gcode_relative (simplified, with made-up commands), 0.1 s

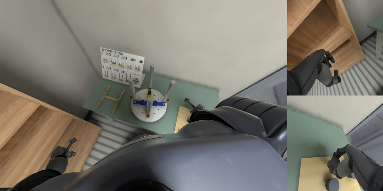R 209 -492 70, 0 0 -100, 26 -97 0, 28, tips 16 25 124, 24 66 125, 7 69 125, -10 41 58, -21 40 52. L 240 416 133, 0 0 -100, -64 -77 0, 14, tips 17 -27 106, 17 -67 108, 6 -44 74, -10 -40 66, -21 -39 60. Base. Head -20 62. Camera 111 -22 822, 44 -16 -88, -34 -94 0

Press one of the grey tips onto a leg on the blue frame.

T1 G91 G1 X10.0 Y4.0 Z19.1 A0.9 B0.7 C2.2 S12.6
T1 M100 (thumb) 0.0 1.9 -1.9
T1 M100 (index) 0.0 -1.3 0.0
T1 M100 (middle) -0.6 -1.0 -1.0
T2 G91 G1 X0.0 Y0.0 Z0.0 A0.0 B0.0 C0.0 S13.7
